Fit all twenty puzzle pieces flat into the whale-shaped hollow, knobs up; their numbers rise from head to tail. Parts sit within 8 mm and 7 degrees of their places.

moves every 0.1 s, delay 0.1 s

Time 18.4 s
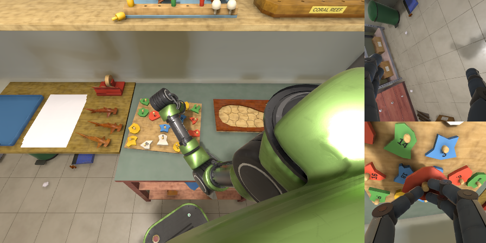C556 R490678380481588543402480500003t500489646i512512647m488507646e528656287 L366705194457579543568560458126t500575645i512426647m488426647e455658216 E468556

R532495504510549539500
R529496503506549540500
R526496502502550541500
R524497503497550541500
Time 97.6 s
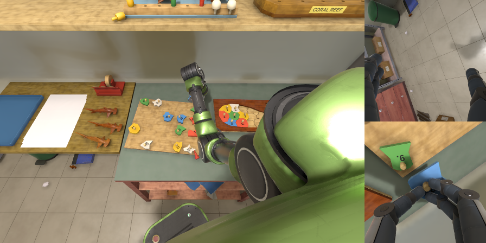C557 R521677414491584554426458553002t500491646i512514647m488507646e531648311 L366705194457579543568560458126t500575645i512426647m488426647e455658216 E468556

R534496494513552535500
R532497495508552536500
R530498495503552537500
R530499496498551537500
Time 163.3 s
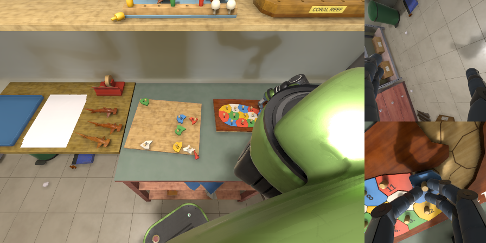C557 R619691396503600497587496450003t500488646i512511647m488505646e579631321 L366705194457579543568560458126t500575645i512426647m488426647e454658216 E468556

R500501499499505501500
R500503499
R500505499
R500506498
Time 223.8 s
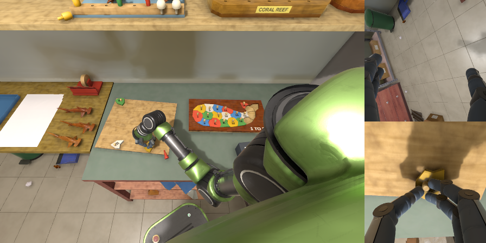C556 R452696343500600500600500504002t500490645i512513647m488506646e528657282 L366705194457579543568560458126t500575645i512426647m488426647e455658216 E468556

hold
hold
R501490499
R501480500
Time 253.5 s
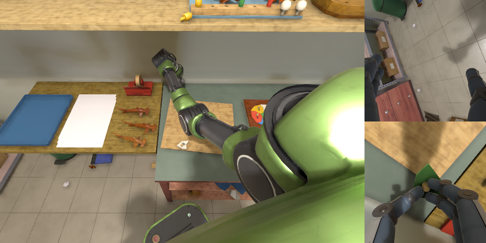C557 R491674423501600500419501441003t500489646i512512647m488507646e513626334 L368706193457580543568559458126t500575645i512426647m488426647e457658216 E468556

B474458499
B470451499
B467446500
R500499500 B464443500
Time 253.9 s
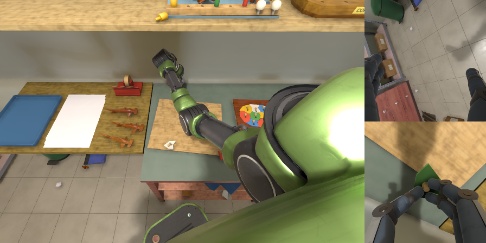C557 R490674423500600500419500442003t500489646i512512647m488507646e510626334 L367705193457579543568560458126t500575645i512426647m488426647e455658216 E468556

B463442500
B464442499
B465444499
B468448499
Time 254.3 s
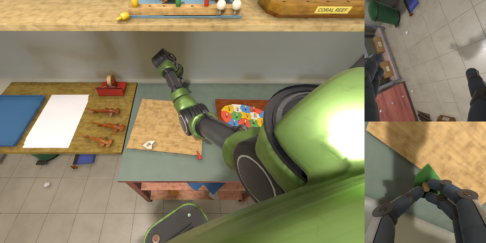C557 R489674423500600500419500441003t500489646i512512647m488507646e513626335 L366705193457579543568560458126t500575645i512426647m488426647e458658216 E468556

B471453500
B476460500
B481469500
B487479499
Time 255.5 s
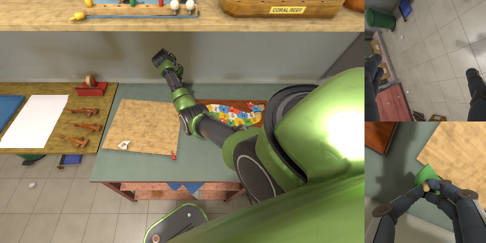C557 R489674423500600500419500441003t500489646i512512647m488507646e510626334 L366705193457579543568560458126t500575645i512426647m488426647e455658216 E468556

hold
R501499499500501500500
R510499497500508500500
R522498494500517500500
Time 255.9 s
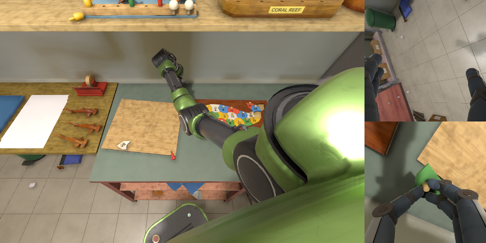C557 R489674423500600500419500442003t500489646i512512647m488507646e510626334 L366705193457579543568560458126t500575645i512426647m488426647e455658216 E468556

R537498491500530500500
R550497489501542500500
R559495487505549501500
R564494485511552502500
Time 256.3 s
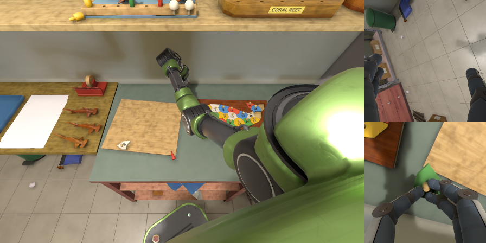C557 R503673421500600501403500477003t500489646i512512647m488507646e515627335 L366705193457579543568560458126t500575645i512426647m488426647e455658216 E468556

R566493483522548505500
R566493481532545508500
R564493480537543511500
R561492481538544515500
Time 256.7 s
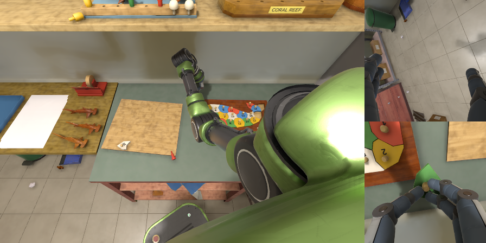C557 R522672416499596529404491525003t500489646i512512647m488507646e526640324 L366705193457579543568560458126t500575645i512426647m488426647e455658216 E468556

R555493483535545520500
R549494486531546524500
R543495488527547529500
R539496489523547532500
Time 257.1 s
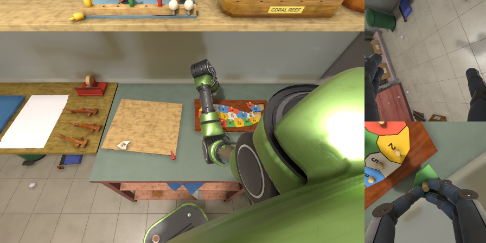C557 R536670414500581558426461554003t500489646i512512647m488507646e534649310 L366705194457579543568560458126t500575645i512426647m488426647e455658216 E468556

R535497490519547535500
R532498491515547537500
R530499492510547538500
R530501492506547539500
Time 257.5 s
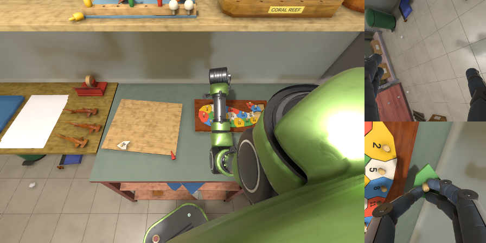C557 R547669411505569572478430568003t500489646i512512647m488507646e540652303 L366705194457579543568560458126t500575645i512426647m488426647e454658216 E468556

R530501493502548540500
R531502493499548540500
R532502493495548539500
R534503493491548538500
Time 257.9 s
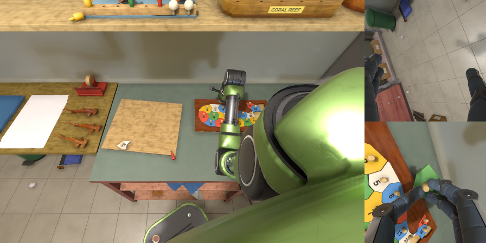C557 R557669409513571570542432561003t500489646i512512647m488507646e545652303 L366705194457579543568560458126t500575645i512426647m488426647e454658216 E468556

R537503493487548537500
R542504492483548535500
R548504491480548532500
R554504490476549528500
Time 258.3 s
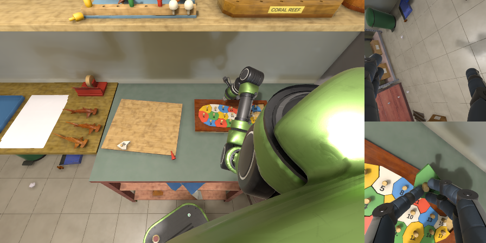C557 R568671407514584552587465534003t500489646i512512647m488507646e552649309 L366705194457579543568560458126t500575645i512426647m488426647e454658216 E468556

R561506489471549524500
R566508488468548520500
R568511487471549515500
R567514487478549511500
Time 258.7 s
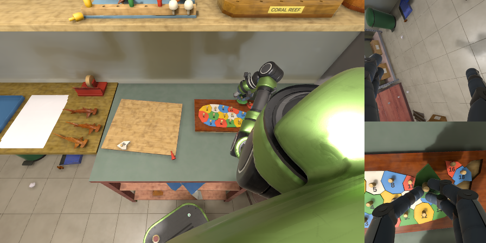C557 R587674404508598517599493490003t500489646i512512647m488507646e564640319 L366705194457579543568560458126t500575645i512426647m488426647e454658216 E468556

R561517487487548506500
R553520487494544502500
R541525489499535500500
R529529492501525499500
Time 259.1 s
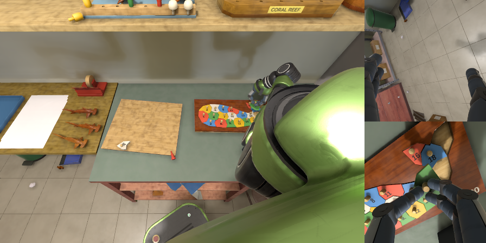C557 R605680400504600498583496444003t500489646i512512647m488507646e571637319 L366705194457579543568560458126t500575645i512426647m488426647e454658216 E468556

R517530495501515499500
R508528497
R503519498
hold
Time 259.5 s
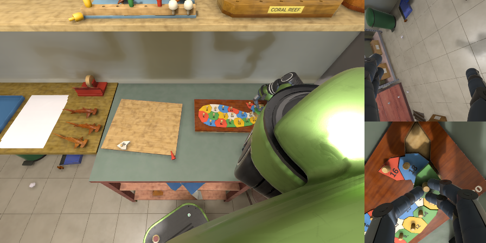C557 R611689399504600498572495431003t500489646i512512647m488507646e571639317 L366705194457579543568560458126t500575645i512426647m488426647e454658216 E468556

R500503499
hold
hold
hold
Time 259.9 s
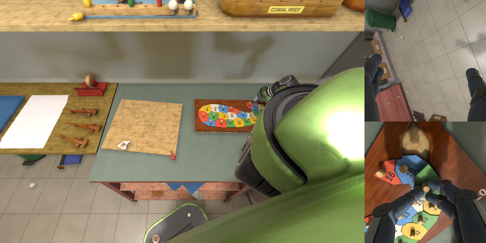C557 R611691399505600498572495431003t500489646i512512647m488507646e571639317 L366705194457579543568560458126t500575645i512426647m488426647e454658216 E468556

hold
hold
R499498498
hold
hold
R499498498
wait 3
R500498498500500499500
R501499497500501498500
R501499496
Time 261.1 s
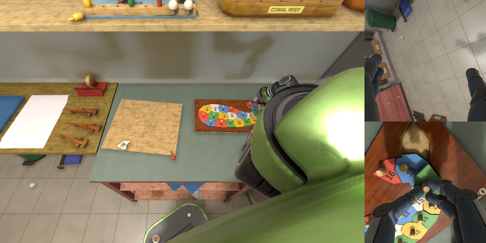C557 R611691398506600498572494430003t500489646i512512647m488507646e571639316 L366705194457579543568560458126t500575645i512426647m488426647e454658216 E468556

R500501497500501498500
R500503497
R499505498
R500506498
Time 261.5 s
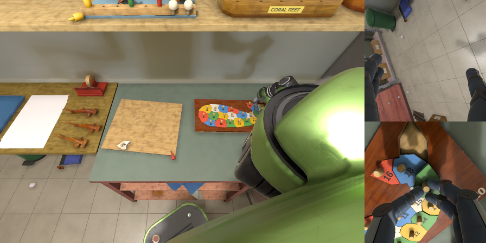C557 R611691398507600498571493430003t500489646i512512647m488507646e570640316 L366705194457579543568560458126t500575645i512426647m488426647e454658216 E468556

R500506499
R500506499
R500506499
R499506499500499500500
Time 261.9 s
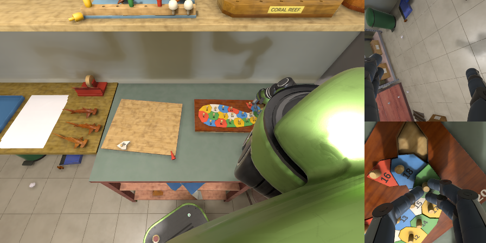C557 R611694398507600498571493430003t500489646i512512647m488507646e570640316 L366705194457579543568560458126t500575645i512426647m488426647e454658216 E468556

R499506499
R500505499501499502500
R501502499502500506500
R502500498503500508500
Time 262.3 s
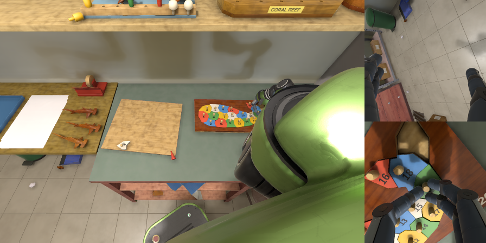C557 R611696398506600498572495431003t500490646i512512647m488507646e571640316 L366705194457579543568560458126t500575645i512426647m488426647e454658216 E468556

hold
hold
hold
hold
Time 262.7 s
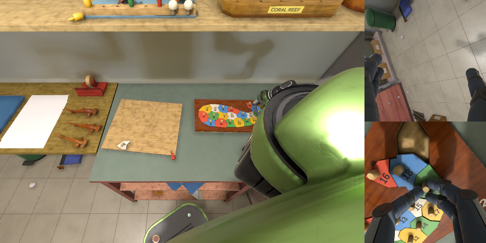C557 R611696398500600500572500430003t500489646i512512647m488507646e572639316 L366705194457579543568560458126t500575645i512426647m488426647e454658216 E468556

hold
Rt500501500i500498499
Rt500499500i500499500
Rt500498500i500502500m500502500
Rt500497500i500503500m500503500
Rt500496500i500504500m500505500
R499497499t500493500i500508500m500510501
R499489499t500492500m500512501
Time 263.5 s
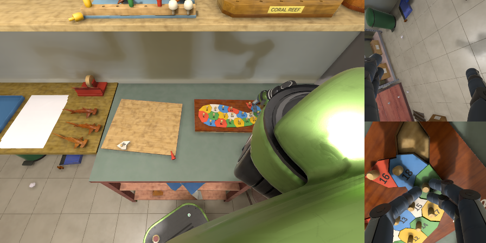C557 R611696397500600500572500430012t500484646i512516647m488511646e572639316 L366705194457579543568560458126t500575645i512426647m488426647e454658216 E468556

R498479498500499500500
R490473496500498500500
R479471493500497500500
R462475488500494500500
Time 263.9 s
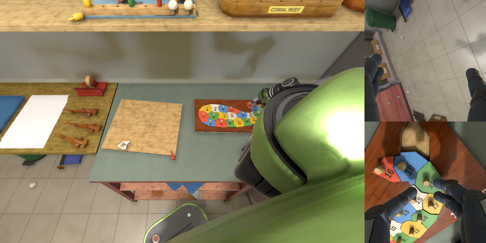C557 R608688397500600500573500432025t500478646i512521647m488521647e571640315 L366705194457579543568560458126t500575645i512426647m488426647e454658216 E468556

R446480484500492500500
R432485479500489500500
R421489476499486500500
R415493474499484500500
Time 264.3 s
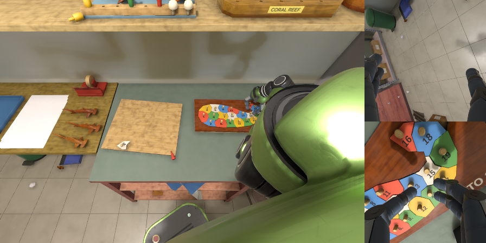C557 R587684391501600500581500441026t500478646i512521647m488521647e561647308 L366705194457579543568560458126t500575645i512426647m488426647e454658216 E468556

R412496473499483500500
R412498473500482501500
R412498473500481501500
R412499473500480501500
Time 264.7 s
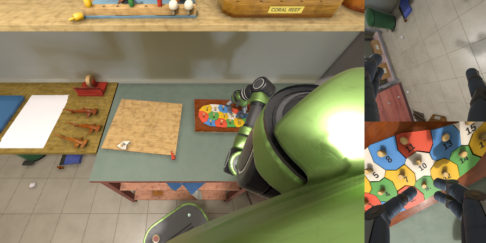C557 R564683384501600500589499455026t500478646i512521647m488521647e550653299 L366705194457579543568560458126t500575645i512426647m488426647e454658216 E468556

R412499473499478501500
R412499473499477501500
R412499473499476501500
R412499474500476501500
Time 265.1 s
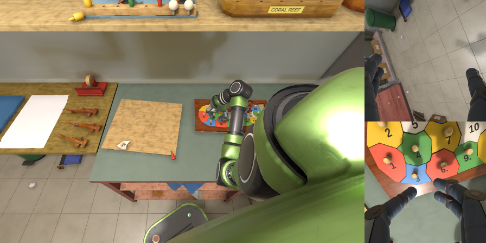C557 R537683376501600500597499477026t500478646i512521647m488521647e542656292 L366705194457579543568560458126t500575645i512426647m488426647e455658216 E468556

R412499474500475501500
R412500473500475501500
R411499473500474501500
R411500473500474501500
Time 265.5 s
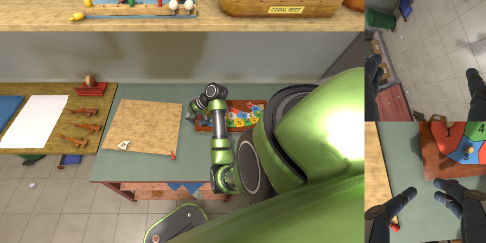C557 R510683368501600500600499504026t500478646i512521647m488521647e537656288 L366705194457579543568560458126t500575645i512426647m488426647e455658216 E468556

R411499474500475501500
R412500474499475501500
R412499474499476501500
R411499474499477501500
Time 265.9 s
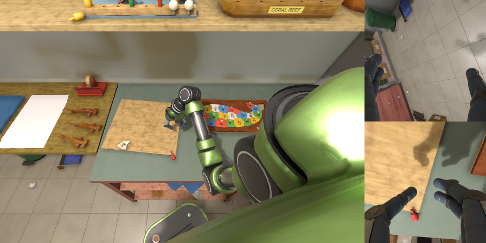C557 R479683359501600500594499533026t500478646i512521647m488521647e530656291 L366705194457579543568560458126t500575645i512426647m488426647e455658216 E468556

R411499474500478501500
R411499475500479502500
R411500475500479502500
R411504475500480501500
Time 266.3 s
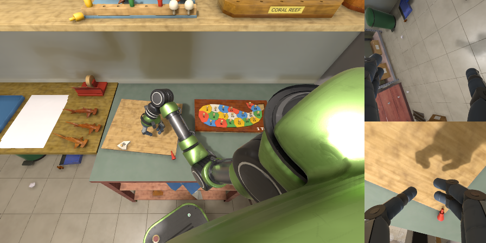C557 R456683353501600500586499551026t500478646i512521647m488521647e520653296 L366705194457579543568560458126t500575645i512426647m488426647e455658216 E468556

R412508475500482501500
R417512476500484501500
R425515478500487501500
R441515482500490501500
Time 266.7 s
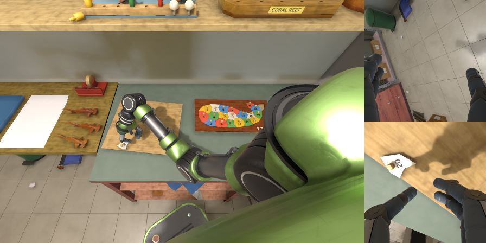C557 R427687344501600500574499567026t500478646i512521647m488521647e506647300 L366705194457579543568560458126t500575645i512426647m488426647e455658216 E468556

R457513487500493501500
R475508493
hold
R496501499500499501500
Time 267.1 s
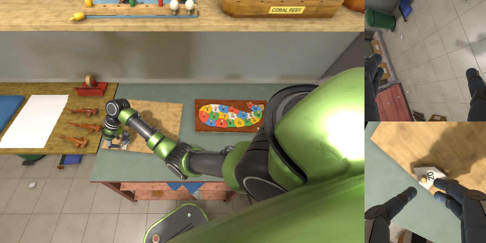C557 R419690342501600500571500570026t500478646i512521647m488521647e499643301 L366705194457579543568560458126t500575645i512426647m488426647e455658216 E468556

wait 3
R501499500
hold
R502499501
hold
hold
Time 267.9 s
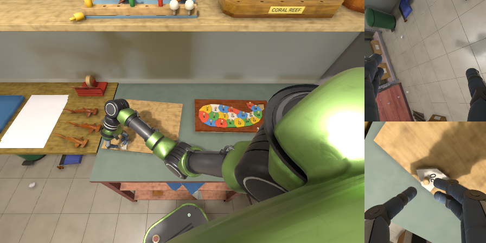C557 R419690342500600500571500571026t500478646i512521647m488521647e499643302 L366705194457579543568560458126t500575645i512426647m488426647e455658216 E468556

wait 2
R502505499t500506500i500493500m500494500
R502510499
R502515499t500506500m500494500
R502516499t500506499i500493499m500494499
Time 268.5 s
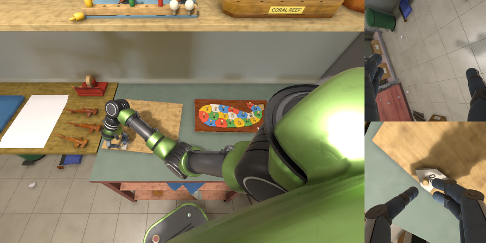C557 R419692342500600500571500571016t500483646i512516647m488516647e499643301 L366705194457579543568560458126t500575645i512426647m488426647e455658216 E468556

R501513499t500506499i500493499m500494499
R501510499t500506500m500495500
Rt500505500i500495500m500495500
Rt500499500i500500499m500496500
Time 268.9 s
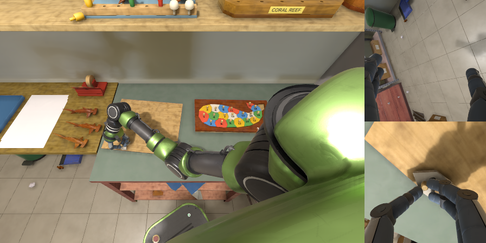C557 R419696342500600500571500571005t500488646i512511647m488511647e499643301 L366705194457579543568560458126t500575645i512426647m488426647e455658216 E468556

Ri500499499m500495500
Rt500503499i500497499m500499500
Rt500505498i500496499m500500499
Rt500505499
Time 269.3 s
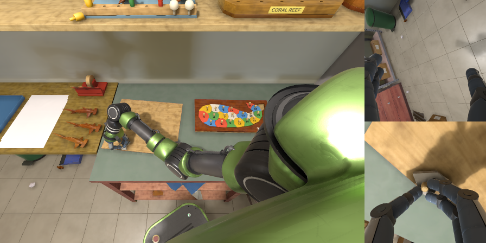C557 R419696342500600500571500571004t500488646i512511647m488507647e499643301 L366705194457579543568560458126t500575645i512426647m488426647e455658216 E468556

hold
hold
R502490500
R502480500
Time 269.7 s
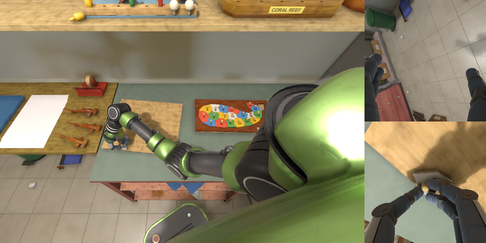C557 R419696342500600500571500571003t500489646i512512647m488507646e499643301 L366705194457579543568560458126t500575645i512426647m488426647e455658216 E468556

R503470501
R506465501500501501500
R517468506500504501500
R532474511500508500500
